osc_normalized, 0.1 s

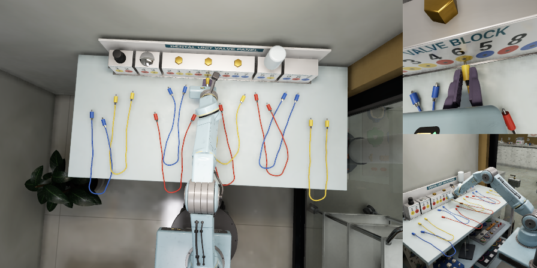R 811 22 60, 76 1 -65, 1 -100 -1, 13. Base. Camera 494 35 1264, 9 1 -100, 5 -100 0

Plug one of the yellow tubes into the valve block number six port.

[0.022, 0.000, -0.001, -0.005, -0.006, -0.007, 0.99, 0.000, 0.000, 0.000]
